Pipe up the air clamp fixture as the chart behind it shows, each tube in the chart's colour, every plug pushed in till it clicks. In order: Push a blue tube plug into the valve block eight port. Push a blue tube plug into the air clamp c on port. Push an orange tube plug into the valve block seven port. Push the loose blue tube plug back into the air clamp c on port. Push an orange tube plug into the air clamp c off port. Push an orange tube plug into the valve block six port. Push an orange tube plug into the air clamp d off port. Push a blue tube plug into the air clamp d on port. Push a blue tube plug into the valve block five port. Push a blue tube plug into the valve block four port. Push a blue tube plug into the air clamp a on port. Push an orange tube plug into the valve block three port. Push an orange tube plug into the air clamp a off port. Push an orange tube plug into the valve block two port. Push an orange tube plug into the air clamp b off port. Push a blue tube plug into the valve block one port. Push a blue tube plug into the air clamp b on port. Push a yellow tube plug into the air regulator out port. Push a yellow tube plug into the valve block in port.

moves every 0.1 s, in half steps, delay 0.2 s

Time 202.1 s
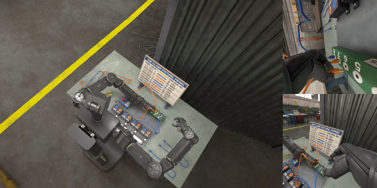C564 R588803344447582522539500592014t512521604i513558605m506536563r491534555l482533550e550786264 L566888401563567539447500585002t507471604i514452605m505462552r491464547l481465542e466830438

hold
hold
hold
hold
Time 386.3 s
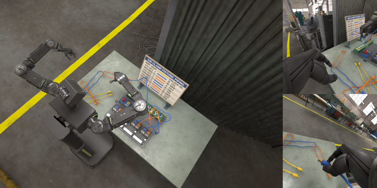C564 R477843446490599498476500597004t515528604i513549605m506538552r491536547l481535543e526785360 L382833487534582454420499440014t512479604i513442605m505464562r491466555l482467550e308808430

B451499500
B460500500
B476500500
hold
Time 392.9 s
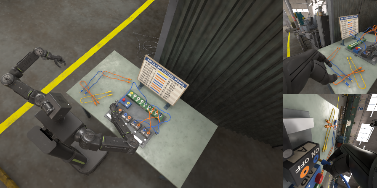C564 R481889404545561565416505554002t516529604i513549605m506538552r491536546l481535542e515830304 L366832465535582454420500440014t512479604i513442605m505464562r491466555l482467550e292808410

hold
Rt499518493m500500501
hold
hold
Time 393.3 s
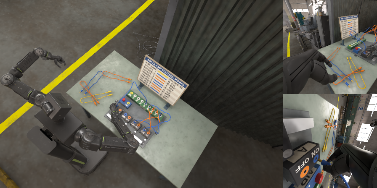C564 R481889404545561565416505554003t515528605i513549605m506538552r491536546l481535542e515830304 L366832465535582454420500440014t512479604i513442605m505464562r491466555l482467550e292808410

hold
hold
hold
hold
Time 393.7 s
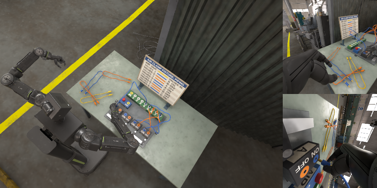C564 R481889404545561565416505554003t515528604i513549605m506538553r491536546l481535542e515830304 L366832465535582454420500440014t512479604i513442605m505464562r491466555l482467550e292808410

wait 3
R500504500
R499510501
R499512501
R499510501
R499508499
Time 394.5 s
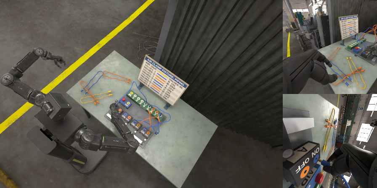C564 R481890404545561565416505554003t515528604i513549605m506538553r491536546l481535542e515830305 L366832465535582454420500440014t512479604i513442605m505464562r491466555l482467550e292808410

R500506497500500500500
R500506497
R500506497
hold
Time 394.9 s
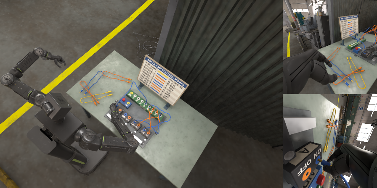C564 R481892404545561565416505554003t515528604i513549605m506538553r491536546l481535542e514832305 L366832465535582454420500440014t512479604i513442605m505464562r491466555l482467550e292808410

R500504497
Rt500520492i504479490
Rt501524490i505475488
Rt502527487i506472485
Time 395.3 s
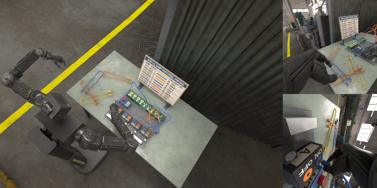C564 R481892404545561565416505554003t514528604i513549605m506538553r491536546l481535542e514832305 L366832465535582454420500440014t512479604i513442605m505464562r491466555l482467550e292808410

Rt503531485i507469482
R498500496494506503500t503533482i507467479
R496500493487516507500t503532483i507468480
R493502490485518510500t503530484i507469481e505488521
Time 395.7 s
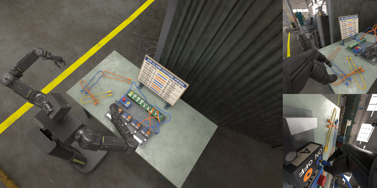C564 R481893404545561565416505554003t514528604i513549605m506538553r491536546l481535542e514832305 L365832465535582454420500440014t512479604i513442605m505464562r491466555l482467550e292808410

R495508490489514509500t503529486i507470483
R497514492t502528486i506470483
R500520492i506471484
R501520493t503527487
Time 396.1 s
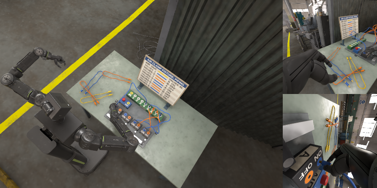C564 R480893404547567558420505560002t514529604i513549605m506538553r491536546l481535542e514831308 L366832465535582454420500440014t512479604i513442605m505464562r491466555l482467550e292808410

R501524493
R503524494
hold
Rt508526488i506472485
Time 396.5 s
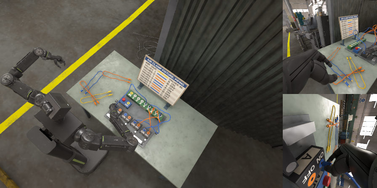C564 R480895403547568556421504561002t511529604i513549606m506538553r491536546l481535542e514832308 L365832465535582454420500439014t512479604i513442605m505464562r491466555l482467550e292808410

hold
hold
R503500497t509526488
R503492497
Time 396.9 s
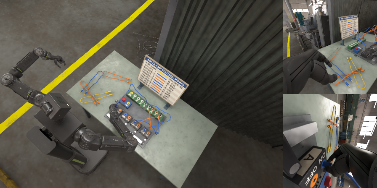C564 R480896403547568556421504561002t510529604i513549605m506538553r491536546l481535542e514833308 L365832465535582454420500440014t512479604i513442605m505464562r491466555l482467550e292808410

R503490497
hold
hold
hold
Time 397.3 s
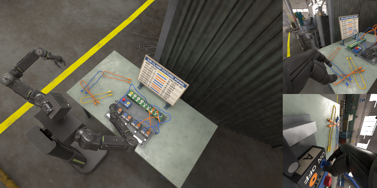C564 R480896403547568556421505561003t513528604i513549605m506538553r491536546l481535542e514832308 L366832465535582454420500440014t512479604i513442605m505464562r491466555l482467550e292808410

hold
R501498496500486500500
R503498494500470500500
R503498494500458500500
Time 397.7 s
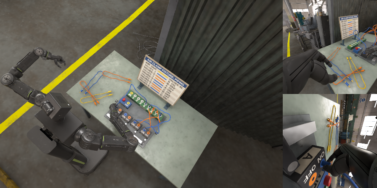C564 R480895403547568556421505561003t515528604i513549605m506538553r491536546l481535542e514832308 L366832465535582454420500440014t512479604i513442605m505464562r491466555l482467550e292808410

R504498493500454500500
R504498493500454500500
R505500494499454501500
R504498496499454501500
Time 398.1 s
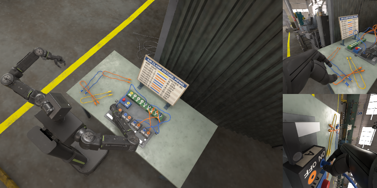C564 R480895403538568563412505548003t516528604i513549605m506538553r491536546l481535542e516826309 L366832465535582454420500440014t512479604i513442605m505464562r491466555l482467550e292808410

R504498496499452501500
R506498494500452500500
R507498496499452499500
R506498497497452500500
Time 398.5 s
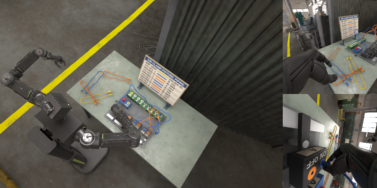C564 R480895403520568570403505523003t516528604i513549605m506538553r491536546l481535542e518816316 L366832465535582454420500440014t512479604i513442605m505464562r491466555l482467550e292808410

R506498497497454500500
R506498497497454500500e491490541
R506498497500454500500
R506498497500452500500e491514530
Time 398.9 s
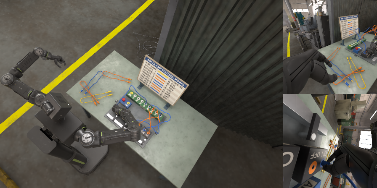C564 R481895403498568573400505492003t516528604i513549605m506538553r491536546l481535542e518809325 L366832465535582454420500440014t512479604i513442605m505464562r491466555l482467550e292808410

R506500497500452500500
R506500497497452500500e487522534
R504498498497456500500
R503498497499468499500
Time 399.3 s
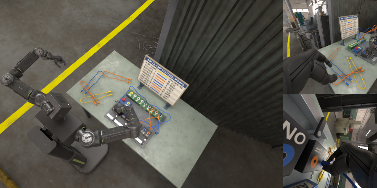C564 R481895403478568570406505466002t517528604i513549605m506538553r491536546l481535542e516810330 L366832465535582454420500439014t512479604i513442605m505464562r491466555l482467550e292808410

Rt501523490i505475488
R501500496500494500500t500520492i504479490
Rt500517494i503481492
Rt501520492i504478490
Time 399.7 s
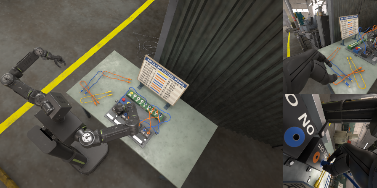C564 R481895403465569563415505447003t516528604i513549605m506538553r491536546l481535542e515812334 L366832465535582454420500440014t512479604i513442605m505464562r491466555l482467550e292808410

Rt502523490i503475487
Rt502525489i501473485
Rt503523491i503476488
Rt503517494i503482492
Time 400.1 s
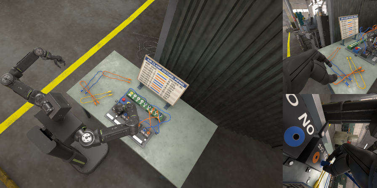C564 R481895403464569563415505447003t515528604i516549606m506538553r491536546l481535542e514812335 L365832465535582454420500440014t512479604i513442605m505464562r491466555l482467550e292808410

Rt503512496i502486495
Ri502487495
hold
hold
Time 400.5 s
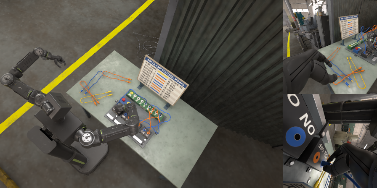C564 R481895403464569563415505447004t515527604i513549605m506538553r491536546l481535542e514812335 L366832465535582454420500440014t512479604i513442605m505464562r491466555l482467550e292808410

hold
hold
hold
hold
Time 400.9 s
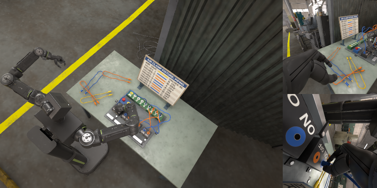C564 R481895403464569563415505447004t515527604i513549606m506538553r491536546l481535542e514812335 L366832465535582454420500440014t512479604i513442605m505464562r491466555l482467550e292808410

hold
hold
hold
Rt502510497i502489496e501510493
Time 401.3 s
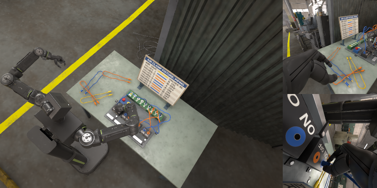C564 R481895403464569563415505447004t515527604i513549606m506538553r491536546l481535542e514812335 L366832465535582454420500440014t512479604i513442605m505464562r491466555l482467550e292808410

R501500496t501504499i501496499
R503494491t500499500i500501500
R507486484t500499500e508504477
R512476476t500499500i499502500e512494467
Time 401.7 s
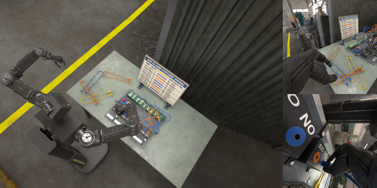C564 R481895403464569563415505447005t515527605i513550606m506538553r491536546l481535542e515813334 L365832465535582454420500440014t512479604i513442605m505464562r491466555l482467550e292808410

R516460466t500498500e515478461
R524428448501502501500t499494500i499507500m500500502r500500502l500500501e522460424
R525400427504506504500t499495500m500499505r500499503l501498504e524450393
R500408401516522509500t499497500m500497505r500498506l500499503e520464337
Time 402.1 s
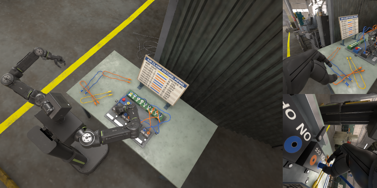C564 R483891399465569563415505447008t515525605i513552606m506538553r491536546l481535542e516812329 L366832465535582454420500440014t512479604i513442605m505464562r491466555l482467550e292808410

R475430380526538513500i500502500m499499504r500499503l501499505e502488298
R482462368523558511500t499500500m499501503r500498503e475512276
R510478367511570505500m500501503r500499503l501499503e449514278
R555486375493576502500m500500502e431506300
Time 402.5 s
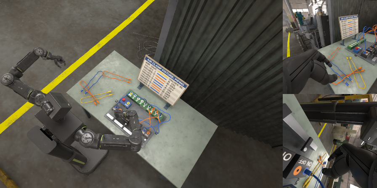C564 R483877384472562574408505460014t514521605i512558606m505536558r492535551l482533547e520806306 L366832465535582454420500440014t512479604i513442605m505464562r491466555l482467550e292808410

R586490386477576501500m500500502l500500501e423498334
R609492397468574505500r500500501l500500501
R619494401463574507500m500500502r500500501
R625494400462574511500
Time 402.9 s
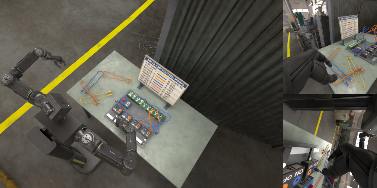C564 R491875366500563578400505497014t513521605i512558606m505537561r492533554l482533549e510807271 L366832465535582454420500440014t512479604i513442605m505464562r491466555l482467550e292808410

R625490400461574515500
R616478409461574518500
R604462422461572524500
R583438441463570528500
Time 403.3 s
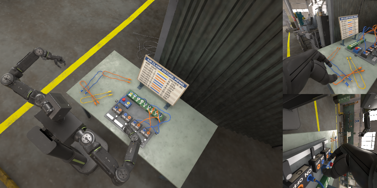C564 R512874349525578557407503537014t513521605i512558606m505537563r492533555l482533550e499806256 L366832465535582454420500440014t512479604i513442605m505464562r491466555l482467550e292808410

R564416459463568534500
R543392478464568538500e499490499
R525374491466566542500e507496507
R516362498470564546500
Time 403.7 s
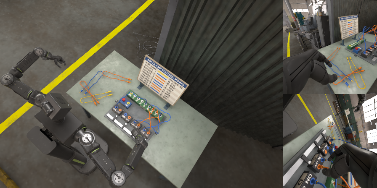C564 R528864336528593524432501573014t513521605i512558606m505537563r492533555l482533550e494803251 L366832465535582454420500440014t512479604i513442605m505464562r491466555l482467550e292808410

R509356503476564549500
R507354504480564553500
R506356503484562551500
R504372501490554548500e523482525 Le499500501
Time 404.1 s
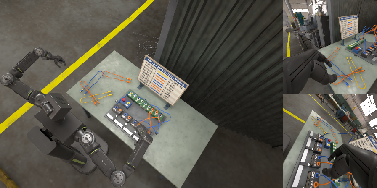C564 R530842335507600502463501593014t513521605i512558606m505537563r492533555l482533550e496802253 L366832465535582454420500440014t512479604i513442605m505464562r491466555l482467550e292808410

R503390500494546541500e513464518 Le499500501
R501406499497540538500e505446513
R503402500501542540500e496438504
R503388500504548545500e492434503
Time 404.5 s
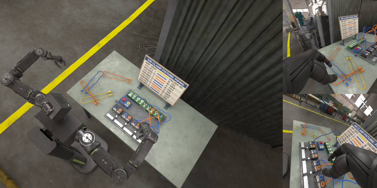C564 R530821335480598498493501600014t513521605i512558606m505537563r492533555l482533550e499799256 L366832465535582454420500440014t512479604i513442605m505464562r491466555l482467550e292808410

R503390500508552546500e482428499
R503406497511550544500e471426492
R500446497511542535500e463432487
R500486497509534525500e458442483
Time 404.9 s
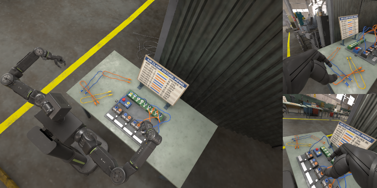C564 R530806335460591506517501599014t513521605i512558606m505537563r492533555l482533550e498788257 L366832465535582454420500440014t512479604i513442605m505464562r491466555l482467550e292808410

R500512497507524515500e467462485
hold
hold
R500502497
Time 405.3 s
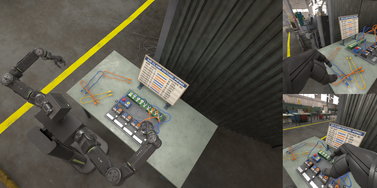C564 R530801336448583521538500593014t513521605i512558606m505537563r492533555l482533550e493779255 L366832465535582454420500440014t512479604i513442605m505464562r491466555l482467550e292808410

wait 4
R497500497
R496500499
hold
hold
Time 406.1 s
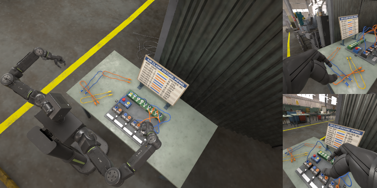C564 R530802335448582522539500592014t513521605i512558606m505537563r492533555l482533550e491778254 L366832465535582454420500440014t512479604i513442605m505464562r491466555l482467550e292808410

hold
B501500499
B507502493
B518504484
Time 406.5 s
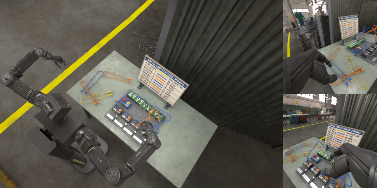C564 R530802335448582522539500592014t513521605i512558606m505537563r492533555l482533550e491778254 L366832465535582454420500440014t512479604i513442605m505464562r491466555l482467550e292808410

B530507473
B540509463
B548511455
B554511451
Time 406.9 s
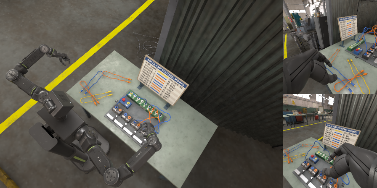C564 R533801334449582526545499589014t513521605i512558606m505537563r492533555l482533550e491778256 L377831474532582453417500444014t512479604i513442605m505464562r491466555l482467550e299808421

B557512449
B556512449
B551511452
B545509458
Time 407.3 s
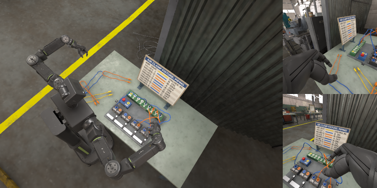C564 R545802336453582533557500582014t513521605i512558606m505537563r492533555l482533550e490778263 L411832497524582448410500457014t512479604i513442605m505464562r491466555l482467550e325808454

B537508466
B526506476
B514503487
hold
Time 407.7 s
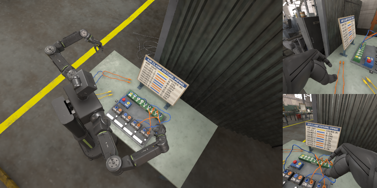C564 R554802334457582538567500575014t513521605i512558606m505537563r492533555l482533550e490777269 L440832510518582445405499468014t512479604i513442605m505464562r491466555l482467550e350808479

hold
hold
hold
hold
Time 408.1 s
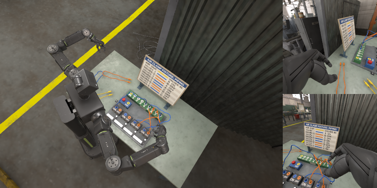C564 R554801333458582539568500574014t513521605i512558606m505537563r492533555l482533550e490777270 L443832510517582445405500470014t512479604i513442605m505464562r491466555l482467550e355808483

hold
hold
hold
hold
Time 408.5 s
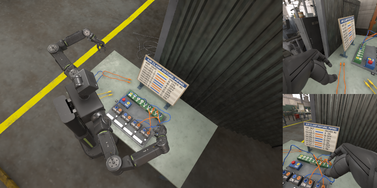C564 R555802334458582539568500574014t513521605i512558606m505537563r492533555l482533550e491778270 L444832511517582445405500470014t512479604i513442605m505464562r491466555l482467550e356808483

hold
hold
hold
L516504489508512501500
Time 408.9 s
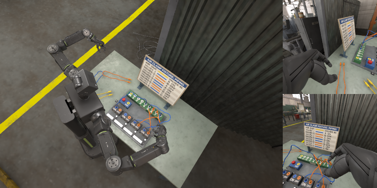C564 R554802333458582539568500574014t513521605i512558606m505537563r492533555l482533550e491778270 L443832510517582445405500470014t512479604i513442605m505464562r491466555l482467550e356808483

L535510480516524503500
L563518467528542506500
L583528456537556505500
L593540449543566502500
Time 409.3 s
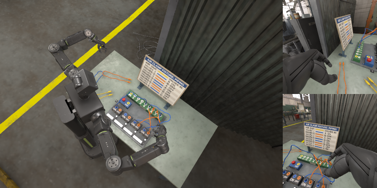C564 R554802333458582539568500574014t513521605i512558606m505537563r492533555l482533550e491778270 L445833509514584447403500475014t512479604i513442605m505464562r491466555l482467550e357807485

L593550447545570498500
L588558449544570493500
L582566449544570489500
L578570452545570483500
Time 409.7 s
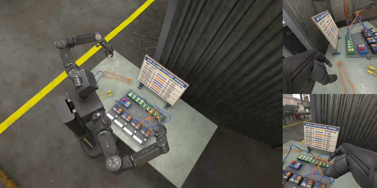C564 R555802334458582539568500574014t513521605i512558606m505537563r492533555l482533550e491778270 L461840502495595469401500514014t512479604i513442605m505464562r491466555l482467550e369803493

L576574453543570477500
L576576453540570474500
L573578454537570471500e576506521
L573578454534570467500e575510518
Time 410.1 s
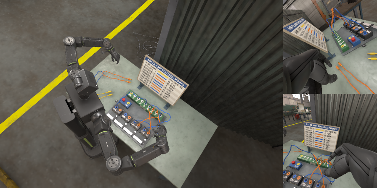C564 R555802333458582539568500574014t513521605i512558606m505537563r492533555l482533550e491778270 L474852495497600495415500552014t512479604i513442605m505464562r491466555l482467550e383802499

L571578457531570464500e578518512
L569580458529570460500e573532508
L565582463523570458500e570542505
L558588467519570456500
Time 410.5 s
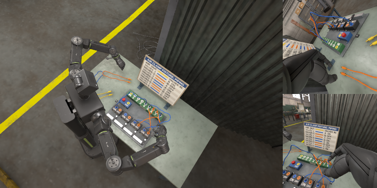C564 R555802333458582539568500574014t513521605i512558606m505537563r492533555l482533550e491777270 L488866488517598512442500582014t512479604i513442605m505464562r491466555l482467550e396803502

L550594472514570454500
L539602480510570452500
L530606487506568452500
L521600492502562457500
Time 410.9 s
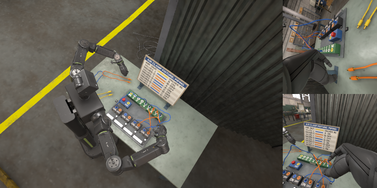C564 R555802333458582539568500574014t513521605i512558606m505537563r492533555l482533550e491778270 L498878483541591510475500597014t512479604i513442605m505464562r491466555l482467550e407811502

L516588494499554462500
L511570496499542469500e536580468
L506554496497530477500e528568471
L502532496498518486500e516546479
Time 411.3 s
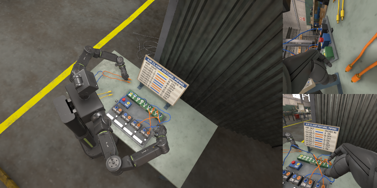C564 R555802333458582539568500574014t513521605i512558606m505537563r492533555l482533550e491778270 L503896480564576490515501599014t512479604i513442605m505464562r491466555l482467550e415826499

L499516497
L498504499
hold
hold
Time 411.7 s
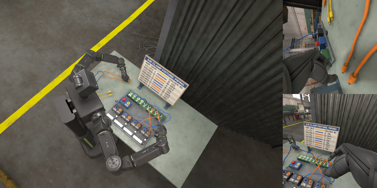C564 R555802333458582539568500574014t513521605i512558606m505537563r492533555l482533550e491778270 L504901479568571482526500597014t512479604i513442605m505464562r491466555l482467550e418835495

hold
hold
L497498501
L497498503
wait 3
L500508500500502500500
